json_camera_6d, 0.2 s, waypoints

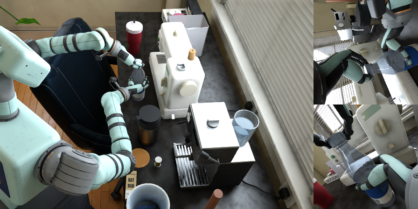R -84 -121 1355, 7 -63 78, 99 13 1, 53, tips 9 7 105, 20 74 108, 6 71 106. L -81 -179 1267, 51 5 86, -67 -60 44, 25, tips 9 -19 104, 17 -57 104, 4 -56 104. Camera 1082, 8 -64 -77
{"right": {"position": [-0.084, -0.121, 1.355], "rotation": [0.105, -0.769, -0.631, 0.992, 0.126, 0.012], "gripper": 0.053, "thumb": [0.009, 0.007, 0.105], "index": [0.020, 0.074, 0.108], "middle": [0.006, 0.071, 0.106]}, "left": {"position": [-0.081, -0.179, 1.267], "rotation": [-0.540, 0.796, 0.273, -0.668, -0.603, 0.435], "gripper": 0.025, "thumb": [0.009, -0.019, 0.104], "index": [0.017, -0.057, 0.104], "middle": [0.004, -0.056, 0.104]}}

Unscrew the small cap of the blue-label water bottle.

{"right": {"position": [-0.082, -0.118, 1.358], "rotation": [0.100, -0.771, -0.629, 0.991, 0.136, -0.010], "gripper": 0.038, "thumb": [0.010, 0.043, 0.099], "index": [0.018, 0.055, 0.108], "middle": [0.005, 0.063, 0.105]}, "left": {"position": [-0.081, -0.180, 1.267], "rotation": [-0.487, 0.856, 0.174, -0.781, -0.516, 0.351], "gripper": 0.010, "thumb": [0.023, -0.067, 0.073], "index": [0.017, -0.027, 0.091], "middle": [0.004, -0.040, 0.097]}}
